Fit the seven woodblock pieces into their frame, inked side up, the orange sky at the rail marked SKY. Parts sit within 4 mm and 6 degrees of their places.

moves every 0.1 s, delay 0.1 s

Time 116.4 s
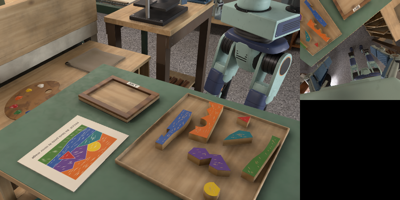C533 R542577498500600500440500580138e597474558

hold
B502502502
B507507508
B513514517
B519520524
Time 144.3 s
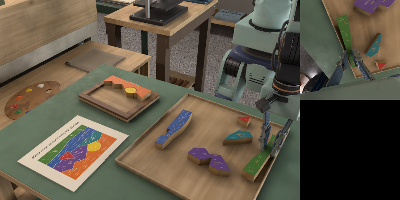C533 R582634402501600500422501563017e600500458

R495477502500502500500
R486479507500505500500
R475484512500510500500
R465492518500514500500
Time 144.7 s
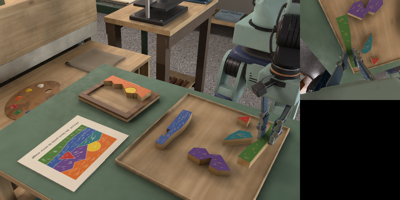C533 R576627405500600499427501569017e599495463

R457497521500517500500
R454500523501518500500
R452500524501519500500
R454500524500518500500
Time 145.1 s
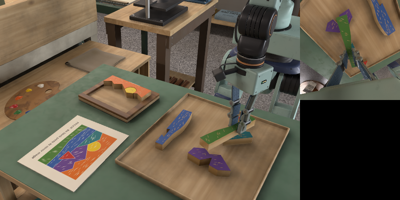C533 R556626415501600500449500586017e591495466

R454500523500518501500
R453500524500519501500e484504502
R454500523500519500500e483506501
R453500524500518501500
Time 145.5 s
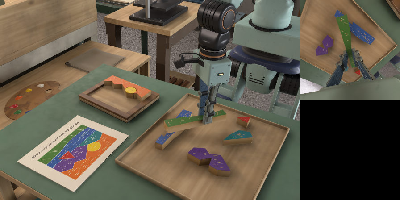C533 R536626425501600500475501597017e583496467

R454500523500518501500
R454500523500519501500
R453500524500519500500
R453500524500518500500
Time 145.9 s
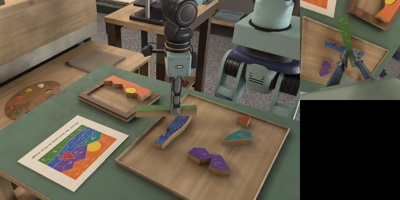C533 R515626435501600500503500600017e573500468

R453499524500518501500
R455500523500518501500
R454500523500518501500
R454500523500518501500
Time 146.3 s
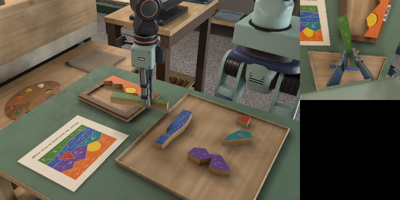C533 R494626445501600500531500595017e562507470

R454501523500518501500
R456505522500518501500
R461510520500516500500
R473513513499511501500
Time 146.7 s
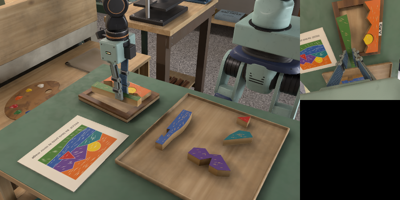C533 R476628454501600500554500584017e550517473

R484514508500506501500
R493510503500503501500
R498506500
hold
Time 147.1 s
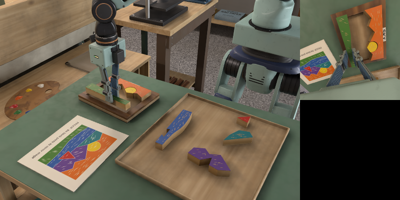C533 R471633457500600499560500580017e546522474

hold
hold
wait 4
R500501500
R500502500
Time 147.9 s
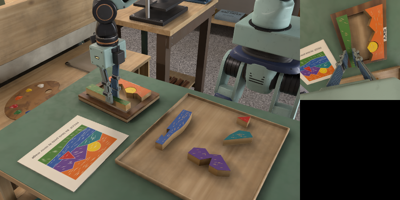C533 R471633456500600499560501580017e546522474

R500504500
R500504500
R500504500
R500503500
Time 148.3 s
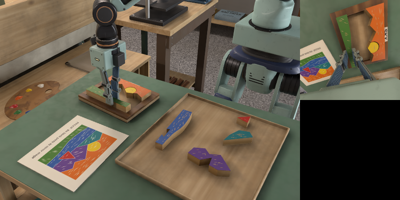C533 R471635456500600499560500580017e546523473

R499503500
R499503499
R500503499
hold
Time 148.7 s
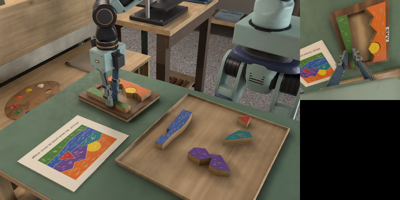C533 R471636456500600499560500580017e546524473

hold
R499500500
hold
R499500500500500500532
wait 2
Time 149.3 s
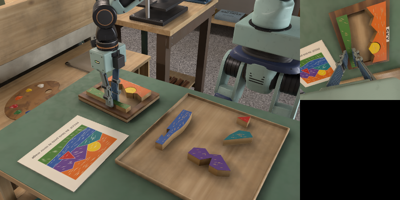C533 R471636456500600499560500580021e545524473

hold
hold
hold
R500498500
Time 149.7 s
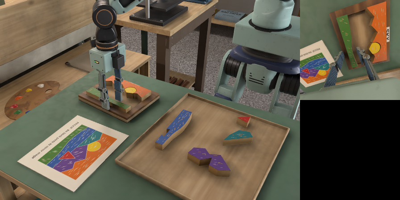C533 R471636456500600499560500580049e545524473

R500493500
R502487499500498500500
R505483498500496500500
R511483494500490500500
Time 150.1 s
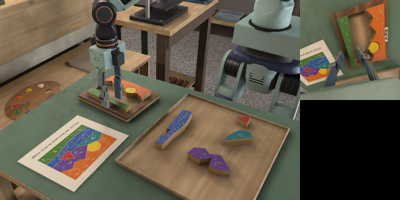C533 R471632456500600499558500582049e547521474

R520486490500482500500
R528491486500474500500
R535495482500468500500
R537499481500466500500
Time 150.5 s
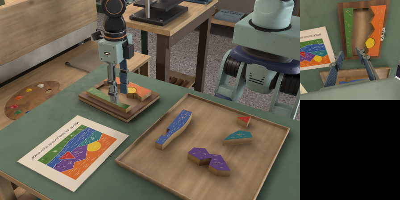C533 R483627450500600499524501597049e554511473

R538500481501465499500
R538500481501465499500
R539500480500465500500e518485498
R538500481500465500500e517486499
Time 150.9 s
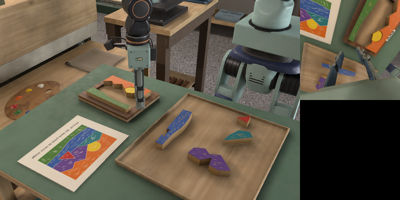C533 R498627443500600500477500597049e562504473

R538500481500465499500e515488500
R537502481500466499500
R537505482500466499500
R531509485500471500500
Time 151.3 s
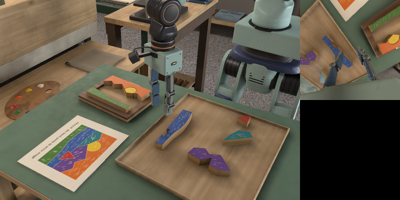C533 R515628435500600500431500572049e568499473

R522511489500480500500
R514510493500487499500
R506506497
R501502500
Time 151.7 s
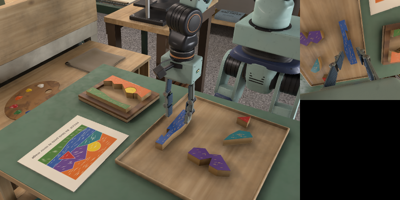C533 R523632430500600500414500550049e569500472

R500501500500500500500
hold
hold
hold
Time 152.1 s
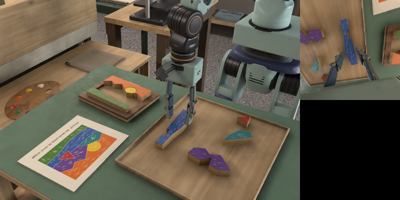C533 R524632430500600500413500550049e569500471

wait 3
R500505500
R500509500
R499510500
R499508500
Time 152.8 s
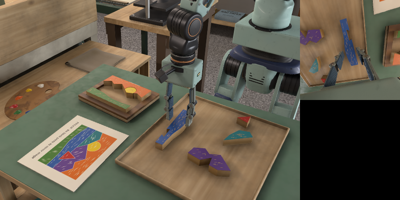C533 R523635430500600500413500550049e568502470

R500504500
hold
hold
R500500500500500499460
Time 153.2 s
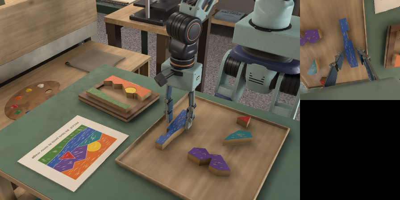C533 R523636430500600500413500550049e568502470

R500500500500500499460
R500500500500500500460
R501500500500500500460
hold
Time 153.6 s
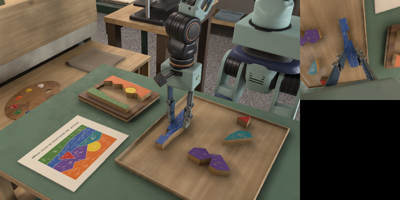C533 R523636430501600500413501550035e567502470

hold
R500497500
R500491500
R499484500500501500500
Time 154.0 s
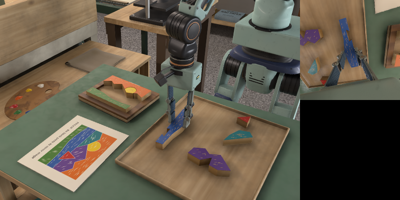C533 R523634430501600500414501550035e568501471

R498478501500502500500
R492477505500507500500
R484481511500515500500
R475488517500525500500
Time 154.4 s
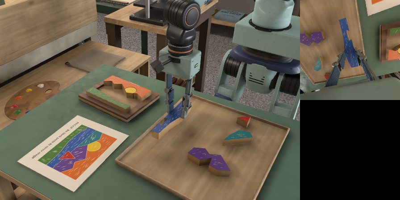C533 R520626433501600500420501560035e570497474

R467495522500532500500
R463499524500536500500
R461500527501538500500
R461500527501538501500
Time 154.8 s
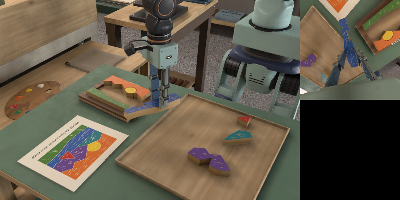C533 R502624445501600500468501595035e564500475

R461500526500538501500
R461500526500538501500
R461501527500538501500
R463502525500537501500
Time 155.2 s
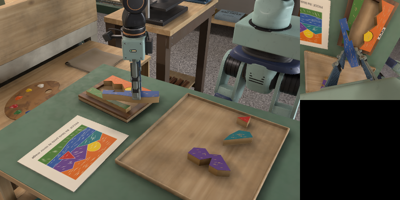C533 R487625454501600499518500598035e557507475

R465503524501535501500
R472505519501528501500
R482507512500517501500
R491506507500509501500
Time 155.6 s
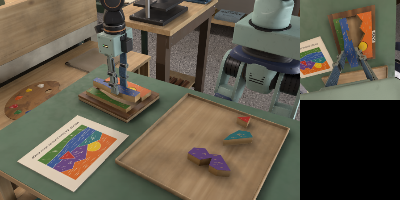C533 R475627462501600500557500582035e550514476

R496504503
R499501500500501500500
hold
R501500500
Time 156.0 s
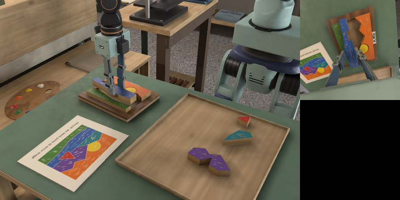C533 R474628463500600500560500580035e549515476

hold
hold
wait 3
R500501500
R500502500
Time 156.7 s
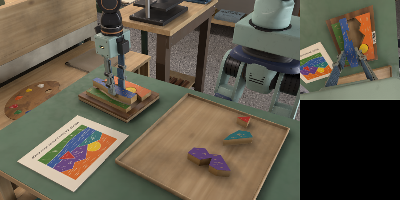C533 R474628463500600500560500580035e549515476

R500504499
R500504500
R500504500
R500504500
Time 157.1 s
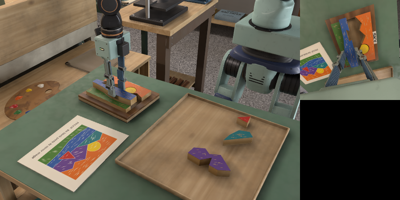C533 R474630463500600500560500580035e549516476

R500504499
R500504499
R500504499
R499504499
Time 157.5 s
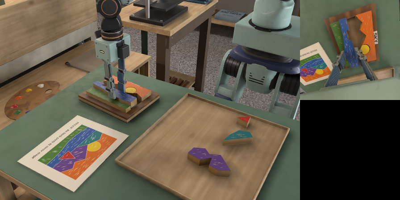C533 R474632463500600500560500580035e548517475

R499503499
R499503500
R500503500
hold
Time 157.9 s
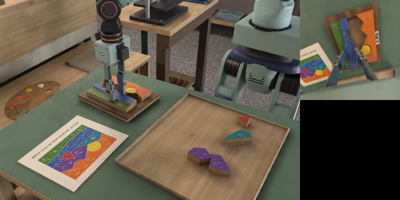C533 R474633463500600500560500580035e548518475

R500500500
hold
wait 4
R500500500500500500514
hold
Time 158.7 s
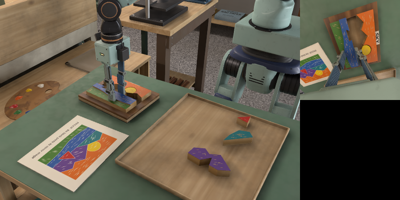C533 R474633463500600500560500580037e548518475

hold
hold
hold
R500498500
R500495500
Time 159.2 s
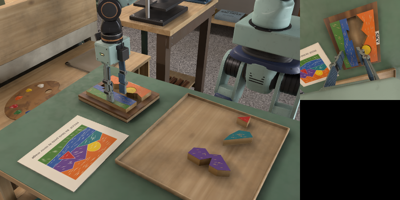C533 R474633463500600500560500580049e548518475

R502492500
R506489499
R516488496
R528490492500501500500
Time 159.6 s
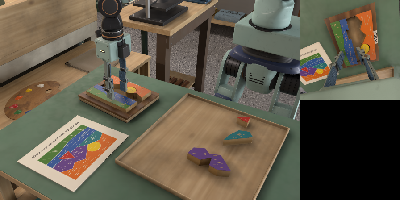C533 R476629462500600500560500580049e551514475

R538494489500502500500
R546498488500503500500
R550500487500503500500
R550499487500503500500
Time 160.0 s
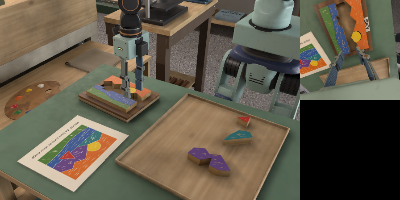C533 R494627458499600499562501578049e564503472

R549499487501503499500
R549500487501503499500
R550501486500503499500
R551500486500503499500
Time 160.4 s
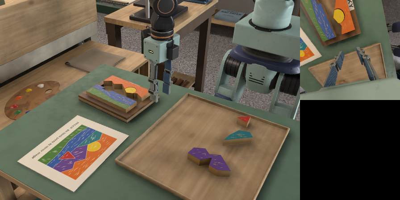C533 R516627452499600499566501575049e578495471

R549499487500502499500
R550500487500502499500
R549500487500503499500
R550500487500503499500
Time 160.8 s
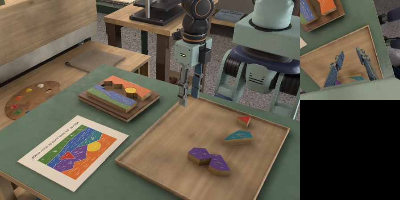C533 R540627446500600499569501572049e591490472

R550500487500503499500
R550500487500503500500
R549503487501503500500
R546506487501502499500
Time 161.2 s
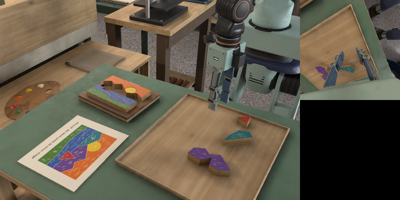C533 R560627441499600499572501569049e604487472

R539509489500502499500
R528511493
R516509496
R507506498
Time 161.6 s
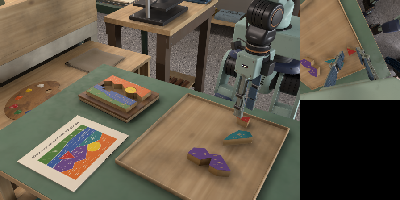C533 R575632437500600500574501567049e610488470

hold
hold
hold
R500500500
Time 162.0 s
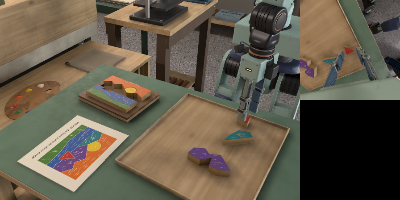C533 R576633436500600499574500567049e609489470

hold
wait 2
R500505500500501500500
R500510501
R500510501
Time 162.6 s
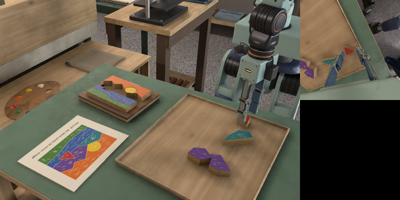C533 R576635437500600499574500567049e608490468

R501507500
R500504500
hold
hold
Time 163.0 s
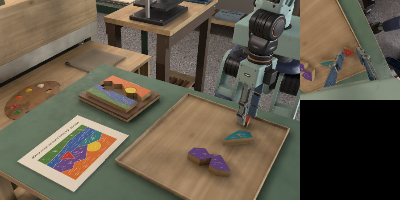C533 R576637437500600499574500567049e608491467

hold
R501500500500500500460
R501500500500500500460
R500500500500500500460
R500500500500500500465
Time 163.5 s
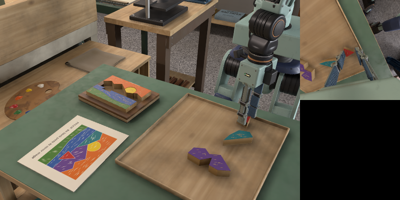C533 R576637437500600499574500567034e608491467

hold
hold
R500496500
R500491500
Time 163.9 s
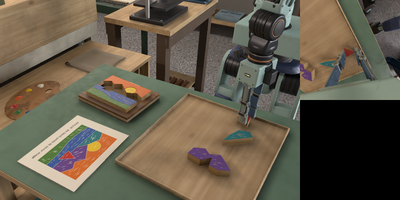C533 R576637437500600499574500567033e608490467

R499484500
R497478501
R490478504500499500500
R479481507
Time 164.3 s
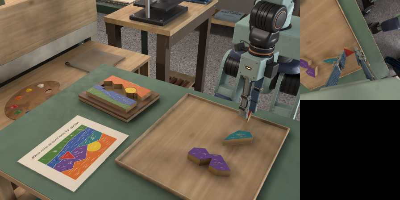C533 R575629437500600499574501567033e610486473

R466488511500498500500
R457496516501498500500
R451499519501498500500
R449500519500497500500
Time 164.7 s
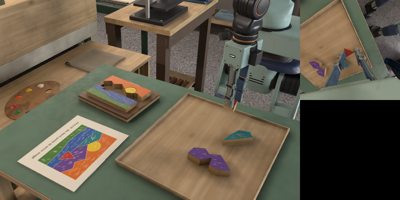C533 R559625443500600499572500569033e601486475

R449501519500497500500e473507496
R450500519500497501500
R449500519500497501500
R450500519500498501500
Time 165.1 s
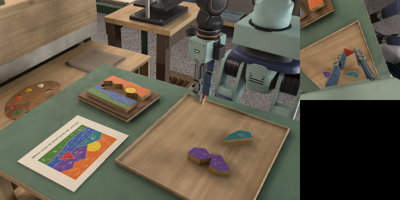C533 R537625451501600499569500572033e588489474

R449500519500498501500
R450500518500497500500
R448500519500497500500
R449501519500497501500
